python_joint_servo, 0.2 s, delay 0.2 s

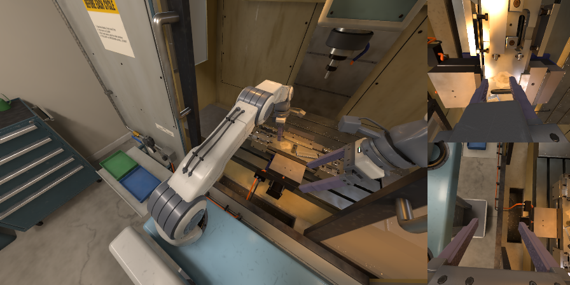R joints -8 -8 126 27 64 87, 533 -49 267, -3 41 -91, 100 -2 -4, 80. L joints -5 63 49 15 63 96, 892 71 68, 9 -24 -97, 99 13 6, 41. Torso joints 840. Camera 226 46 603, 57 40 -72, 57 -82 0
right.servo_j([-0.137, -0.147, 2.194, 0.478, 1.111, 1.517])
right.gripper.move(0.080)
left.servo_j([-0.092, 1.101, 0.851, 0.269, 1.092, 1.676])
left.gripper.move(0.041)
torso.move(0.840)

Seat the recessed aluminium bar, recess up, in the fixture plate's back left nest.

left.servo_j([-0.312, 1.105, 0.855, 0.180, 0.927, 2.095])
